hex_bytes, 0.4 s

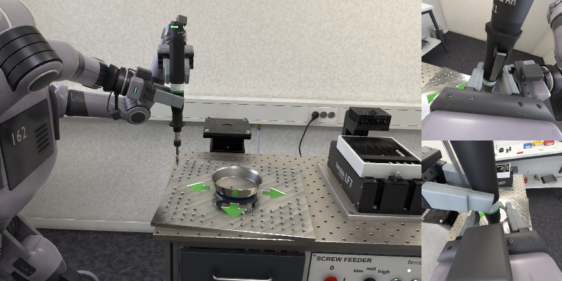R -80 234 896, 93 32 20, 22 -1 -98, 60. L -79 179 899, 12 37 -92, -99 0 -13, 36. Camera 526, 1 36 93, 100 -3 0

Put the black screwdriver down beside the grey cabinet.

80580575B8008008005CC800800800800800800B84
